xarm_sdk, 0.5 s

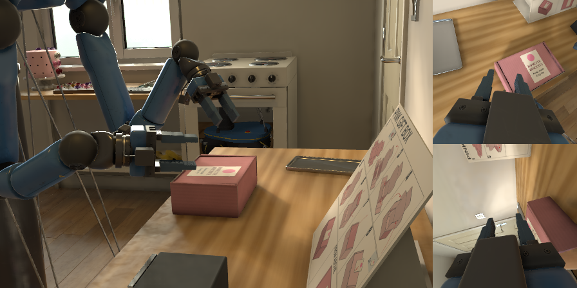R 498 -211 160, 91 41 -11, -12 0 -99, 47. L 504 82 172, 57 -42 -71, -59 -81 0, 47. Base. Camera 804 -1188 435, -24 94 -25, 97 24 -4
right.set_servo_cartesian([497.8, -211.4, 159.8, -96.4, 2.9, -66.0])
right.set_gripper_position(427)
left.set_servo_cartesian([504.2, 81.7, 171.6, 179.9, -44.9, -36.0])
left.set_gripper_position(428)
base.move(0.0, 0.0, 0.0)

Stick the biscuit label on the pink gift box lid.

right.set_servo_cartesian([497.6, -211.6, 159.8, -96.4, 2.9, -66.1])
left.set_servo_cartesian([505.0, 83.7, 172.5, 180.1, -44.8, -36.1])
base.move(-0.2, 0.0, 0.0)
